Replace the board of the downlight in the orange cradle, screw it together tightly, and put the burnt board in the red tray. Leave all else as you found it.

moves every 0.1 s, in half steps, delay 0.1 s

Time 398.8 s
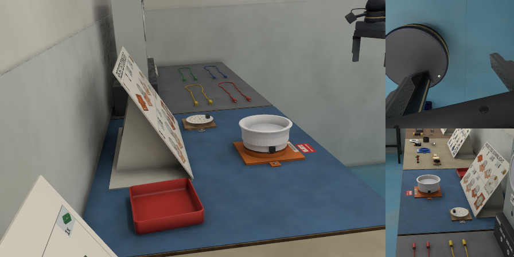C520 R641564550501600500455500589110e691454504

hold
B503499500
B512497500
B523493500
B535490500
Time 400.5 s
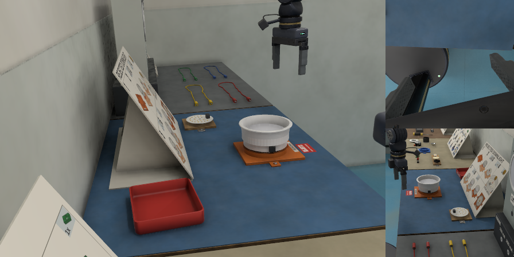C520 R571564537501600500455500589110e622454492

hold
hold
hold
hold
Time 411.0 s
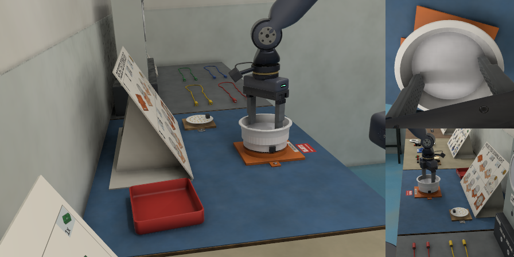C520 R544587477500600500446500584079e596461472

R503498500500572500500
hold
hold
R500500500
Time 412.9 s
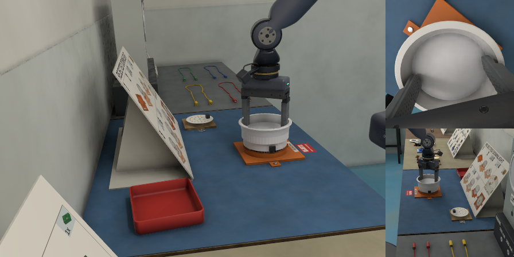C520 R544587477500600500408501539089e596461472

R501498502501380502500
R501498502500378500500
R500498503503382500500
R500498503503380500500
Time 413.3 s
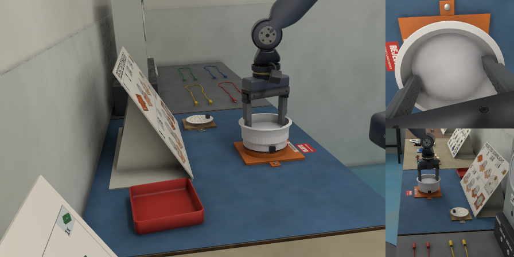C520 R544587477500600499412500452089e596461473

R500498503501380502500
R501492502501408502500
R500482500501456502500
R500470500
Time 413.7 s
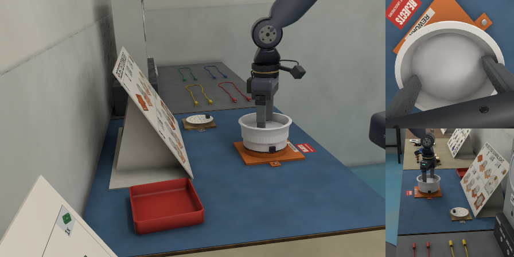C520 R544585477500600500469500405089e597461472

R500462500
R501466502
R503482500
hold
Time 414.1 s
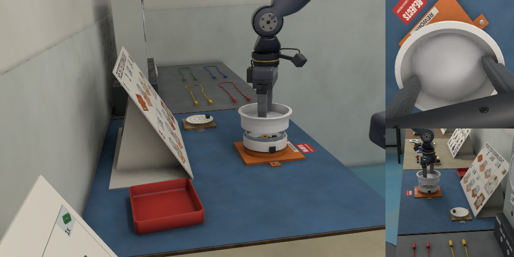C520 R544579477500600500470500405089e601458472

hold
R500500500
hold
R499500496500504500500
R493500475500522500500
R485498448500542500500
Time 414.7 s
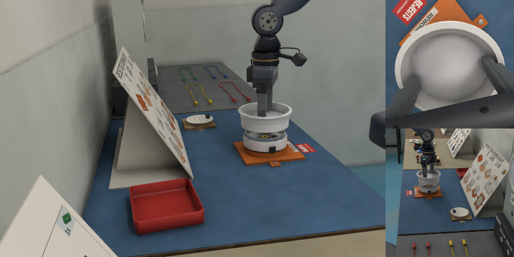C520 R544579477500600500468500405089e602458472

R477498423500550500500
R472500407499554498500
R468500398497554500500
R468502395498552501500
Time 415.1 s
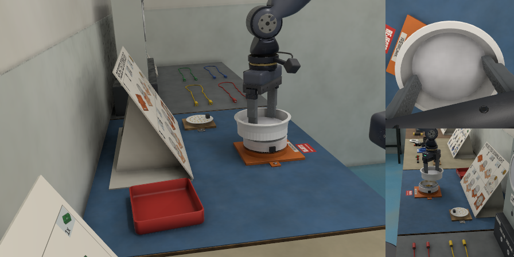C520 R539579461500600501438501422089e599459465

R470512398500552500500
R475528410500554500500
R481548438498554501500
R489562467498550501500
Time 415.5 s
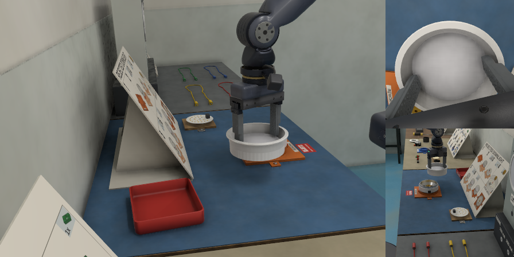C520 R533582440501600501412501452089e592465455

R496560488498536501500
R499550498498520501500
R501536502
R501524502
